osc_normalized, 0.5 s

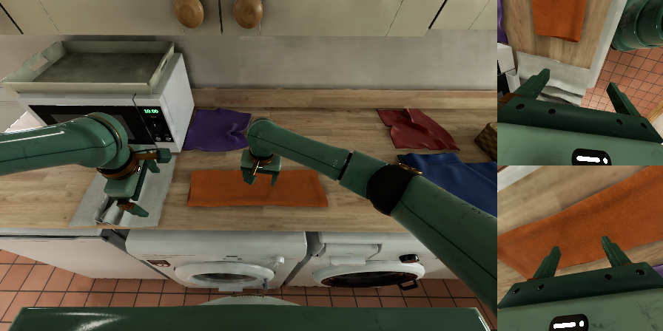R 479 -35 973, 5 0 -100, 15 99 0, 78. L 372 251 1082, 14 -1 -99, -99 1 -14, 108. Base. Head 0 52. Camera 100 1 1528, 62 0 -78, 0 -100 0

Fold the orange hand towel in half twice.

[0.053, 0.095, -0.124, -0.011, 0.091, 0.198, -0.41, 0.007, 0.020, 0.018, -0.003, 0.048, 0.000, -0.97, 0.000, 0.000, 0.000, 0.000, 0.000]
